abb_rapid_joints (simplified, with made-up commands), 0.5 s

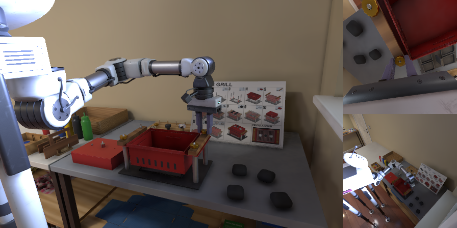R joints -25 101 87 107 79 89 -86, 658 -237 147, 0 0 -100, -6 100 0, 26. Torso joints 618. Base. Camera 34 -621 423, 73 63 -28, 64 -77 -6
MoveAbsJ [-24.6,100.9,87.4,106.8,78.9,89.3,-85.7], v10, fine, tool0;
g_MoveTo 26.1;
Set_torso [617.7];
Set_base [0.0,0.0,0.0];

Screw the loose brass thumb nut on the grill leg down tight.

MoveAbsJ [-24.2,97.2,84.9,106.7,81.9,92.9,-23.5], v30, fine, tool0;
g_MoveTo 0.0;
